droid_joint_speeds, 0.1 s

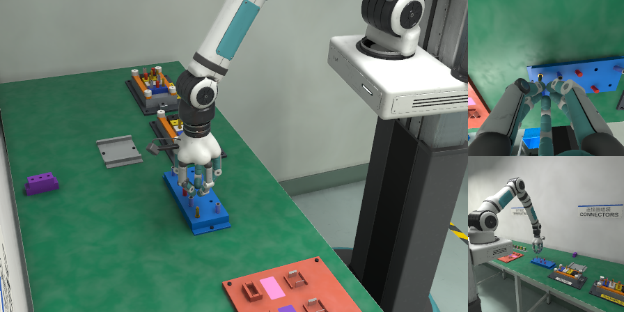R joints -16 45 102 0 33 159, 569 149 100, -1 -1 -100, -80 -60 1, 13, tips 0 -15 147, 14 -4 147, 9 12 147, -9 12 146, -14 -4 147. Torso joints 783. Base. Camera 797 1233 884, -23 -81 -53, -97 26 3

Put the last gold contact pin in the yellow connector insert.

[-0.05, 0.18, -0.09, 0.00, -0.09, 0.05, 0.91, 0.000, 0.000, 0.000, 0.000, 0.000, 0.000, 0.000, 0.000, 0.000, 0.000, 0.000, 0.000, 0.000, 0.000, 0.000, 0.000, 0.000, 0.000, 0.00]
